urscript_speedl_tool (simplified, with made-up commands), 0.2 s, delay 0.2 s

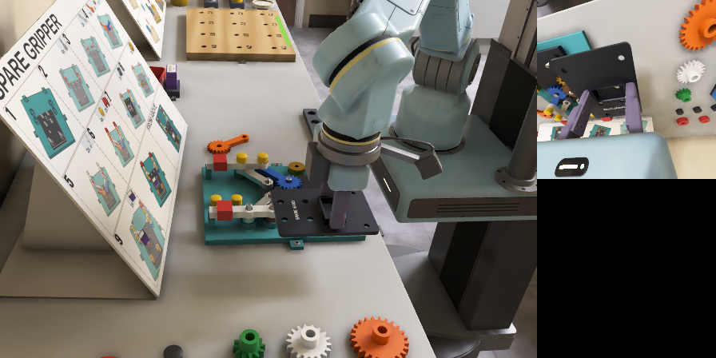R 109 400 530, 0 100 1, 13 0 -99, 46. Camera 1337, 4 55 83, 100 -7 0

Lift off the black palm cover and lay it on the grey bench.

speedl(in_tool([-0.003, 0.051, 0.118, 0.00, 0.00, 0.00]), a=5)
rq_move(121)
